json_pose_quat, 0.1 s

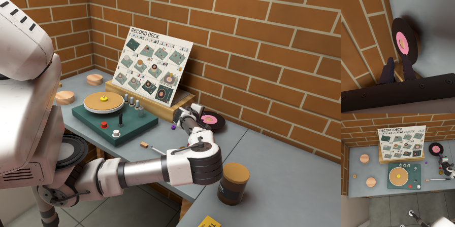R 774 416 109, 63 63 -44, -31 -31 -90, 19. Base. Camera 370 -495 719, 23 82 -52, 97 -22 8
{"arm": {"position": [0.774, 0.416, 0.109], "rotation": [0.488, -0.784, 0.325, -0.202], "gripper": 0.019}, "base": [0.000, 0.000, 0.000]}

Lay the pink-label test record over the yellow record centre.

{"arm": {"position": [0.777, 0.419, 0.062], "rotation": [0.489, -0.784, 0.325, -0.202]}, "base": [0.000, 0.000, 0.001]}
